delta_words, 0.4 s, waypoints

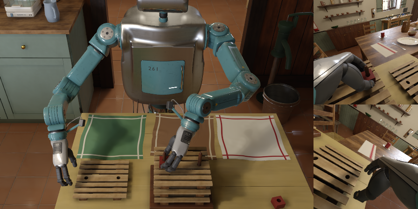R -308 930 762, 22 98 -1, -6 0 -100, 68, tips 15 6 124, 21 89 125, 4 89 125. L 30 829 733, -51 86 1, 1 -1 100, 30, tips 15 -24 124, 21 -69 125, 4 -69 125. Base. Camera 1779, 0 62 78, 100 0 0

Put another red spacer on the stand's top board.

R right 0 open 1t500500500i500500500m500500500 L down 1 tipaway 0 open 3t500502500i500499500m500499500 B500500500
